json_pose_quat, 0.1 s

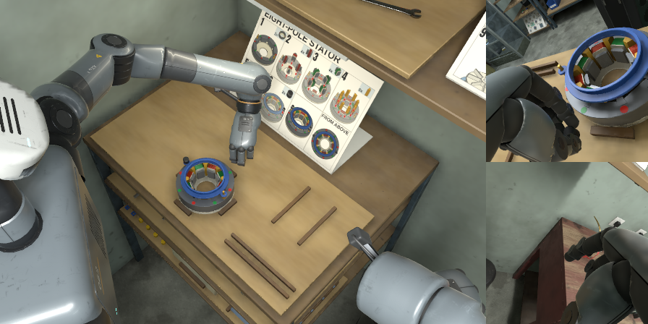R 555 -243 494, 0 0 -100, 100 0 0, 71, tips 17 -13 122, 29 105 124, 6 44 75, -13 40 67. L 474 375 87, 0 0 -100, 45 90 0, 6, tips 17 -36 123, 25 -60 125, 6 -58 124, -13 -40 61. Base. Camera 241 -392 1200, 17 55 -82, 95 -31 -1
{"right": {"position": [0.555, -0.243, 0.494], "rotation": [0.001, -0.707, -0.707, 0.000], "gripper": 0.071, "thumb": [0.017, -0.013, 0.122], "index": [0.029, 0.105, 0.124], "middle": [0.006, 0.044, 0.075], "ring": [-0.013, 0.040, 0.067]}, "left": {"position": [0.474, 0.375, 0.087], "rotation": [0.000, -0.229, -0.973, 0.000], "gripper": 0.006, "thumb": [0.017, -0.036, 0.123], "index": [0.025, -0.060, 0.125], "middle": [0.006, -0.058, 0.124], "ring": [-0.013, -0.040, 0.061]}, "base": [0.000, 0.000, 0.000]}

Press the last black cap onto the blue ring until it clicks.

{"right": {"position": [0.555, -0.243, 0.495], "rotation": [0.000, -0.707, -0.707, 0.000], "index": [0.029, 0.105, 0.123], "ring": [-0.013, 0.040, 0.068]}, "left": {"position": [0.446, 0.338, 0.114], "rotation": [0.001, -0.259, -0.966, 0.003], "gripper": 0.000, "thumb": [0.020, -0.058, 0.115], "index": [0.024, -0.048, 0.120], "middle": [0.006, -0.048, 0.120], "ring": [-0.013, -0.040, 0.059]}}
